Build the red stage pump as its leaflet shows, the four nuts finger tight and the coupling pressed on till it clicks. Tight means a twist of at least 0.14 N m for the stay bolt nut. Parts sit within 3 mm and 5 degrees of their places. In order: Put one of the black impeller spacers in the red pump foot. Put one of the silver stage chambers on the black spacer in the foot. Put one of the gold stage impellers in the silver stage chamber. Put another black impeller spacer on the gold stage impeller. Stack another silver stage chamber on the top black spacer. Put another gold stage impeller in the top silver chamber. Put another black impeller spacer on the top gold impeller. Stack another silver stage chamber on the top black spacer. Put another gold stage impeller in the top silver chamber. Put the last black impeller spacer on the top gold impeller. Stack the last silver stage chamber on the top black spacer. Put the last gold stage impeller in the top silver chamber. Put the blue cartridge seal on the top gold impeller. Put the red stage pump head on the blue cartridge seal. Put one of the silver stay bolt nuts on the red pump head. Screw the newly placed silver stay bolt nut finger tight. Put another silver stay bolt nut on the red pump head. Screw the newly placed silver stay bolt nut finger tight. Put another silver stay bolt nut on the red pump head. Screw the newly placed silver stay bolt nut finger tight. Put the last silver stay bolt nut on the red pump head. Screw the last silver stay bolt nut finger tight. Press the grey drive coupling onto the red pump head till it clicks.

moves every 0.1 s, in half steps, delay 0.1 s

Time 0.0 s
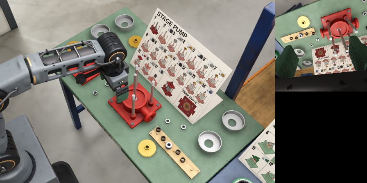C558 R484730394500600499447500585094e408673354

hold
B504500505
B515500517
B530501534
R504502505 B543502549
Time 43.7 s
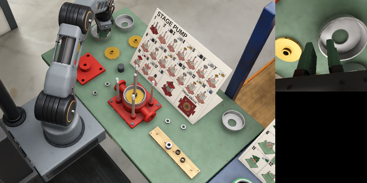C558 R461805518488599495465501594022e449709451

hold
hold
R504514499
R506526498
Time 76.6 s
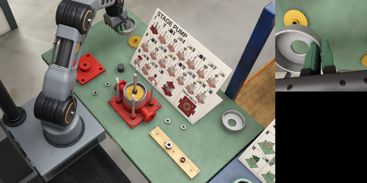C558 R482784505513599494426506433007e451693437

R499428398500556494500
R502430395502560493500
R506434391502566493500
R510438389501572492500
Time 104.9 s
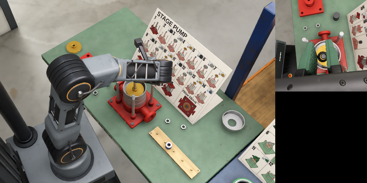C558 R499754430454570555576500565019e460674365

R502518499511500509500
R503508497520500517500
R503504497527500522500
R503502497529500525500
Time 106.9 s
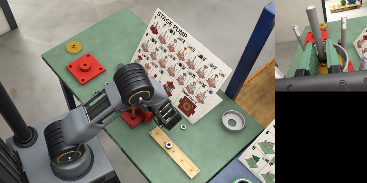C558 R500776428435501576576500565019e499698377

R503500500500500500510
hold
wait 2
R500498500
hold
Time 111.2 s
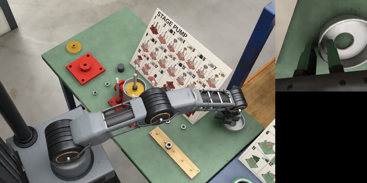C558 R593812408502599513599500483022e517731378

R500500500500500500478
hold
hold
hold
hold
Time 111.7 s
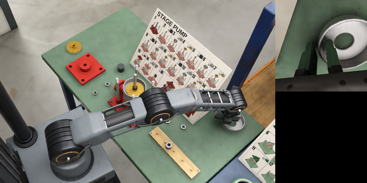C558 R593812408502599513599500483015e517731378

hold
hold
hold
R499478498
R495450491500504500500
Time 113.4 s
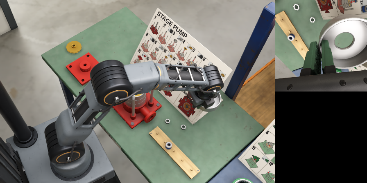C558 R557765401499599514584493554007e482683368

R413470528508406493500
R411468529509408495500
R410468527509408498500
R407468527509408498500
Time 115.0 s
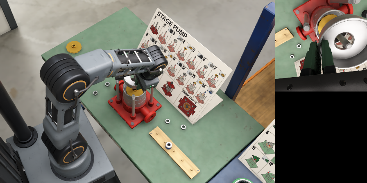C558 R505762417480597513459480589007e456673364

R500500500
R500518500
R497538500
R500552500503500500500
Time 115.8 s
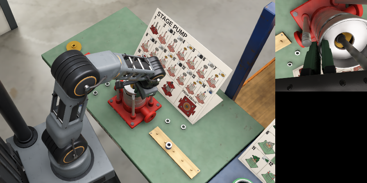C558 R505776417480597513459479589007e462675369

hold
hold
R500498500
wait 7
R500500500500500500521
hold
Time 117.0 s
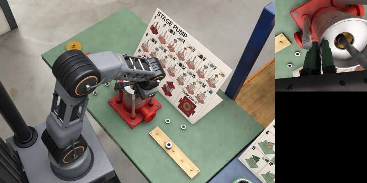C558 R505777417480597513459479589007e463675370

hold
hold
hold
hold
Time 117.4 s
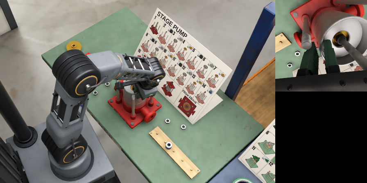C558 R505777417480597513459480589019e463675370

hold
hold
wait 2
R500478497
R500456494502500499505
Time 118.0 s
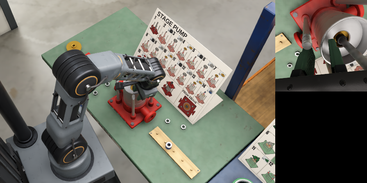C558 R505777417479597513459479589028e463675370

R498436473505492496500
R489428459505490496500
R456450483492516509500
R422480520480546528500
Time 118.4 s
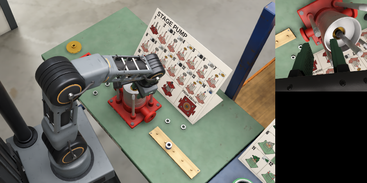C558 R503763412481597515457478588033e454672362

R410496549477564541500
R412498560481570545500
R412500573488570547500
R412504584494570548500
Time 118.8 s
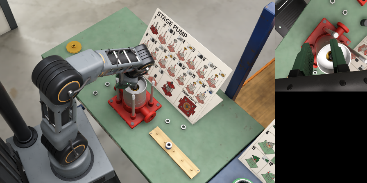C558 R484761422460591514508488599033e452672363

R413514591500564545500
R416524596504554539500
R420534601506542529500
R426540601507532520500
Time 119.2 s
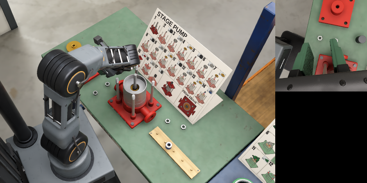C558 R466765442446576535552497586033e454673369

R433548600505522515500
R438554599504512507500
R441558596503506503500
R441560596
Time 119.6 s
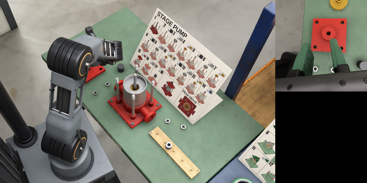C558 R451776464445571544562500578033e457678384

R442562595
R441562596501502502500
R441562596
R442562598
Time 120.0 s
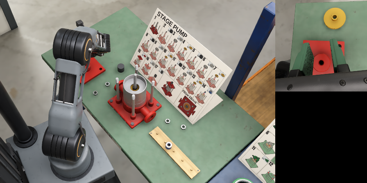C558 R438789484445570545563500578033e455689403

R442562598
R444558591
R455546570
R468532549
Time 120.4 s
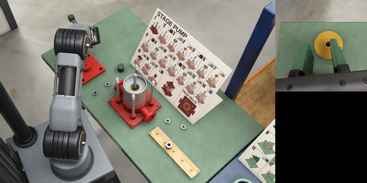C558 R426802504445570545563500578033e450705419

R484518524
hold
hold
R500500500
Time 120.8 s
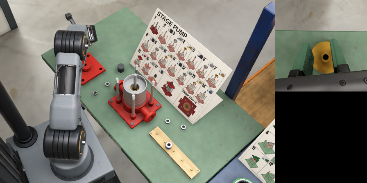C558 R423805509445570545563500577033e448712424

R501502502
R503514500
R507526499
R507530499
R503528500
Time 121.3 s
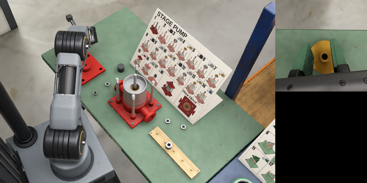C558 R424808509445570545563500577033e448713425

R500516500
hold
hold
R500500500500500500484
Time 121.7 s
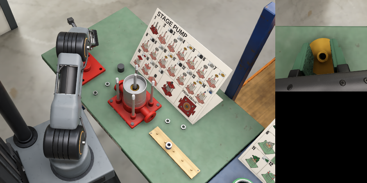C558 R424811509445570545564500577033e448716426

hold
hold
hold
hold
hold
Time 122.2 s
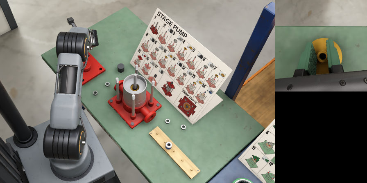C558 R424812509445570545564500577021e448716426

hold
R502500499500500500496
hold
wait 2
R503480495
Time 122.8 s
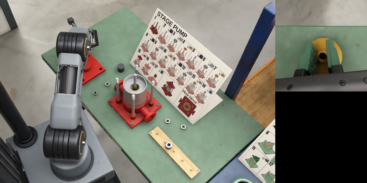C558 R424812509445570545563500577020e448716426

R511458485500502500500
R534440463500504500500
R555432442500504500500
R566428430500504500500
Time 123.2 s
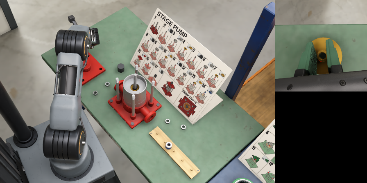C558 R428804505446570546565500576020e450708422

R566428427
R566428427500502500500
R569428427498504501500
R568428426498504501500
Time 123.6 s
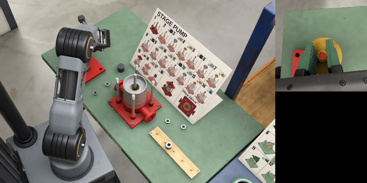C558 R442788490447570548567499574020e456692407

R566428427500504500500
R566428427499504498500
R569430427499504498500
R569430427500504500500
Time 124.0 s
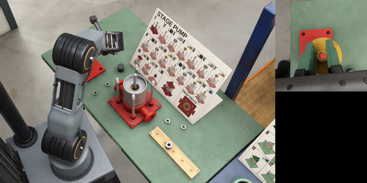C558 R457772474449570550570500572020e458681389

R571432426500504500500
R571436423498506501500
R572440422
R575448419499504498500
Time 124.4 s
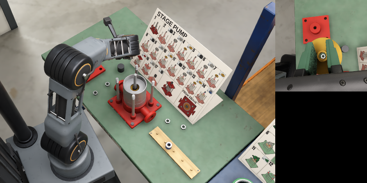C558 R473757458451570552573500569020e457675373

R580458418499504498500
R580474415500504500500
R578490419500504500500
R560506438499504498500
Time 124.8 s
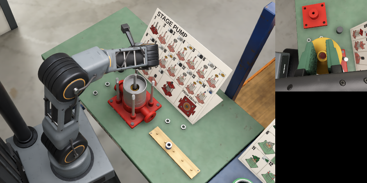C558 R489748440453570554575500566020e455673365

R538516462
R517514483
hold
hold
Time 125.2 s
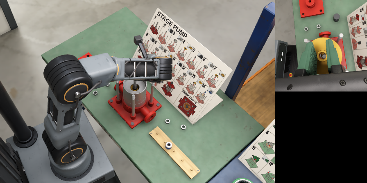C558 R499750430454570554576500565020e458673364

hold
R502510499
R503520497
R504522499
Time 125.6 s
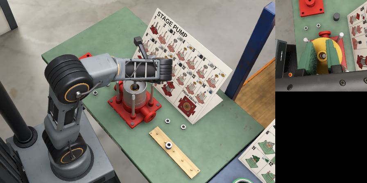C558 R499752430454570554576500565020e459673364

R503524500
R500540500
R500558500
R500566500
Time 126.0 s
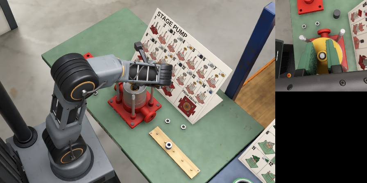C558 R499760430454570554576500565020e462674366

R502564499500502500500
R502550499
R501534502
R500516500
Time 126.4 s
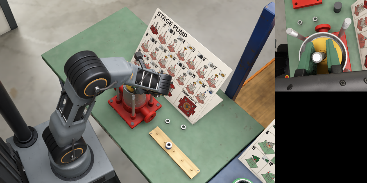C558 R499772430454570554576500565020e469677370

hold
hold
R500500500500500500510
R500500500500500500509
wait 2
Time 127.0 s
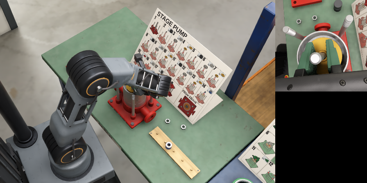C558 R499774430454570554576500565020e470678371

hold
hold
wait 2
R506476495
R511450488
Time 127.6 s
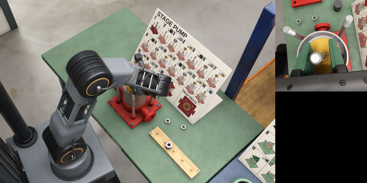C558 R499773430454570554576500565029e470678371

R516424478
R524416469497500500508
R538462446487500491500
R552524426476500481500
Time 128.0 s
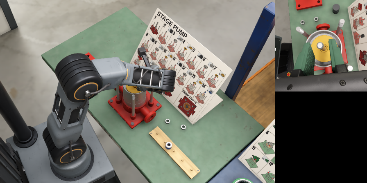C558 R503759426455571554576500564029e463675365

R558564421472500477500
R555584420471500475500
R554592419471500475500
R554594419469500474500
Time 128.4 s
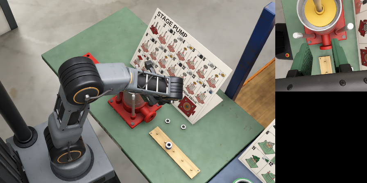C558 R514769409467586539576500564037e467675364

R554592419468500475500
R555592420468500475500
R555590420469500474500
R552584423471500475500
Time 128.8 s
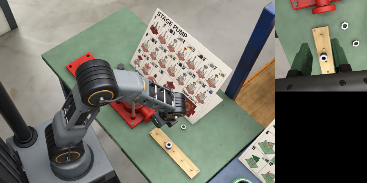C558 R526789392484597519576500564037e477679365

R540566439477500480500
R527546461483500486500
R513524481
R505508493496498495500
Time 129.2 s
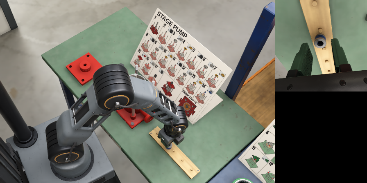C558 R535803379498600502576500564037e486685365

R500502497
R497502500500500500500
hold
R500500500
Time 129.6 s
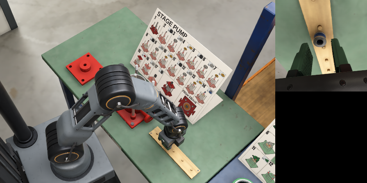C558 R535804378500600501576500565037e487685365

R500502500
R497514500
R496526498
R497532500
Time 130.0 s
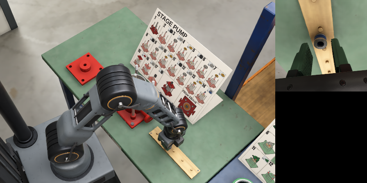C558 R535806378499600501576500565037e488685366

R500528500
R500518500
hold
hold
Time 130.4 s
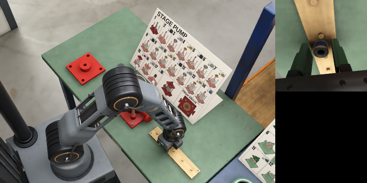C558 R535811378499600501576500565037e491688366

R500500500500500500463
hold
hold
hold
hold
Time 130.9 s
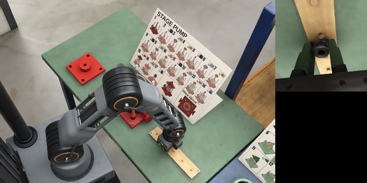C558 R535811378499600501576500565026e491688366

hold
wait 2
R497478503500502500500
R494452508500504500500
R480430528500514500500
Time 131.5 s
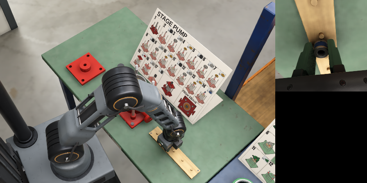C558 R535809378499600501576500564025e490687366

R467418550500522500500
R460410561500528500500
R457406564501530502500
R456404565501532502500
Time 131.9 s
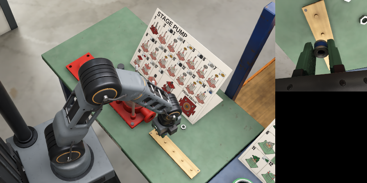C558 R528792387500600500585499552025e475679367

R454404566501532502500
R454406566501532502500
R455406568500532503500
R452410570500532503500
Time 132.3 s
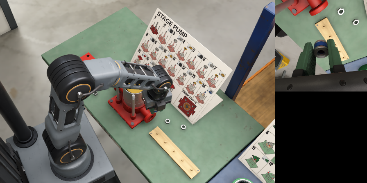C558 R519771401501600501595499530025e458673364

R451416574501532502500
R446432581501532502500
R444452585501532502500
R455484568501526502500
